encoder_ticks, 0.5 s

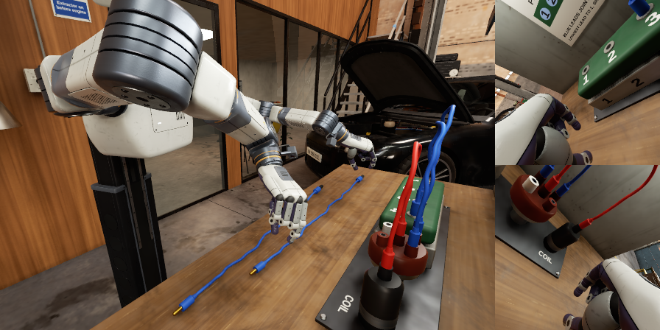R joints 96 24 -117 112 58 -100 119, 498 -154 923, -8 -28 -96, 85 -53 8, 16, tips 15 25 125, 15 69 125, 7 43 74, -10 40 66, -21 39 60. L joints 62 51 -70 89 26 -59 44, 691 347 929, 22 31 -93, -98 4 -22, 20, tips 15 -22 125, 15 -71 125, 6 -43 74, -10 -40 66, -21 -39 59. Torso joints 717. Base. Camera 582 -568 1202, -34 89 -30, 94 35 -3
3138,2317,719,3321,2705,906,3398,16,15,25,125,15,69,125,7,43,74,-10,40,66,-21,39,60,2748,2623,1254,3059,2340,1379,2547,20,15,-22,125,15,-71,125,6,-43,74,-10,-40,66,-21,-39,59,717,0,0,2048

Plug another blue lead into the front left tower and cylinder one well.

3097,2185,671,3236,2783,834,3318,17,15,24,125,15,69,125,7,43,74,-10,40,66,-21,39,60,2768,2675,1168,2920,2355,1553,2311,20,15,-22,125,15,-71,125,7,-43,74,-10,-40,66,-21,-40,59,716,0,0,2048
